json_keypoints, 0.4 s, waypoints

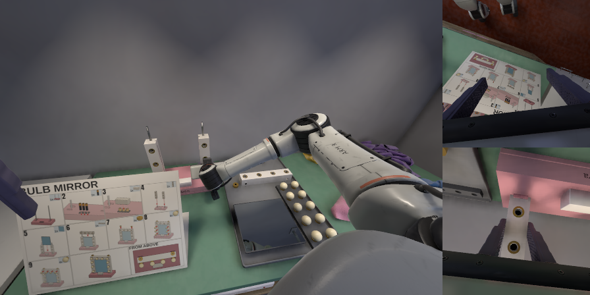R 635 -333 107, 78 -38 -50, 43 90 0, 44. L 413 153 380, 0 0 -100, 0 100 0, 128. Base. Head -37 33. Camera 141 -54 567, 67 -50 -55, -60 -80 0
{"right": {"points": [541.4, -288.3, 166.2, 621.5, -362.1, 106.6, 649.1, -304.7, 106.6]}, "left": {"points": [412.8, 153.5, 499.8, 412.7, 227.4, 379.7, 412.9, 79.4, 379.8]}, "base": [0.0, 0.0, 0.000], "head": [-0.647, 0.577]}

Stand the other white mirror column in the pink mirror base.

{"right": {"points": [539.3, -288.2, 167.0, 616.8, -366.8, 106.7, 649.6, -298.6, 107.4]}, "left": {"points": [412.6, 153.5, 499.9, 412.5, 227.4, 379.8, 412.7, 79.4, 380.0]}, "base": [-0.1, 0.0, 0.000], "head": [-0.645, 0.577]}
